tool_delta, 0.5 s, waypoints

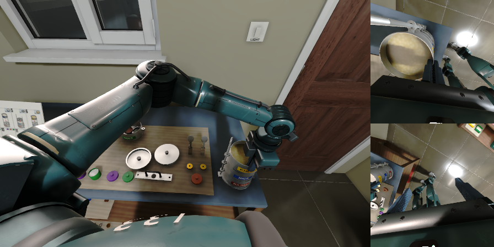R 449 234 0, -1 100 0, 62 1 -78, 110. L 223 447 267, 0 100 0, -2 0 -100, 3. Base. Head 23 43. Camera 614, 0 68 73, 100 0 0

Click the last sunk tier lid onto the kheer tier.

R500500500 L500500492500500500515 B500500500 E499500
